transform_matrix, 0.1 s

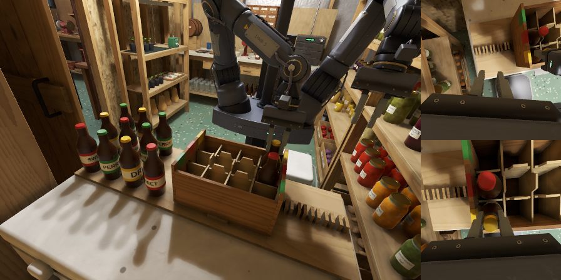R 451 83 174, 26 0 -97, -1 -100 0, 26. L 421 269 295, 33 -10 -94, -27 -96 0, 23. Base. Camera 979 64 500, -80 -28 -53, -36 93 5
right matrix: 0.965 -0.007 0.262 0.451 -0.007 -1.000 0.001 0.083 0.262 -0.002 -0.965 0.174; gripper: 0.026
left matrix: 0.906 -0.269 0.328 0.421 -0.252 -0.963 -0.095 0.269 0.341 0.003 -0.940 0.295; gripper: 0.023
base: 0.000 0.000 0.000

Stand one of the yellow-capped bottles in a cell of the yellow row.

right matrix: 0.966 -0.007 0.257 0.450 -0.007 -1.000 0.000 0.083 0.257 -0.002 -0.966 0.173; gripper: 0.049
left matrix: 0.906 -0.269 0.327 0.422 -0.252 -0.963 -0.095 0.269 0.341 0.003 -0.940 0.295
